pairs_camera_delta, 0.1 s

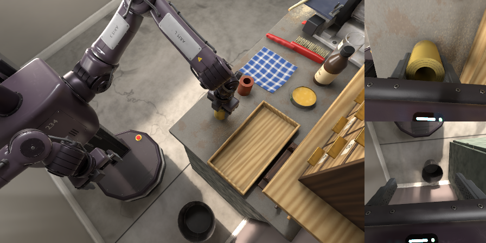R -258 172 661, 11 39 91, 70 -69 21, 110. L 158 -43 805, 11 39 92, 71 61 -35, 51. Camera 778, -11 -39 -91

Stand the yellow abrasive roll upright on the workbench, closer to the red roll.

R: position x=+0 y=+0 z=+0 rotation rx=+0.0 ry=+0.1 rz=+0.0 | L: position x=+0 y=+1 z=+3 grip=-10
